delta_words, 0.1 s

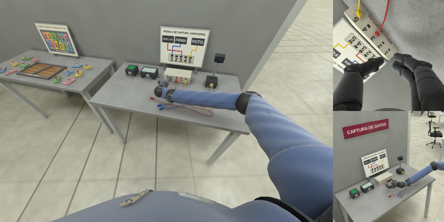R -10 642 871, 15 37 92, -74 66 -15, 22, tips 0 -23 177, 15 22 178, -15 21 178. Base. Camera 739, 0 77 64, 100 0 0

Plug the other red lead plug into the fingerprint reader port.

R left 13 up 2 near 15 ccw 9 tipleft 5 open 1t500500500i500500500m500500500 B500500500
